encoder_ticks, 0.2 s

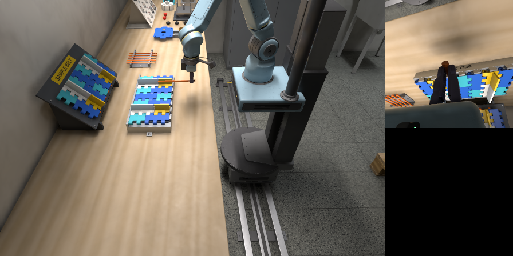R joints -19 22 15 120 -21 46 27, 415 216 120, 0 0 -100, -1 100 0, 6. Torso joints 484. Base. Camera 407 1194 738, 1 -73 -68, -100 0 -1
1828,2297,2217,3410,1814,2573,2354,6,484,0,0,2048

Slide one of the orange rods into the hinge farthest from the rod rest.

1737,2310,2223,3388,1808,2585,2447,0,484,0,0,2048
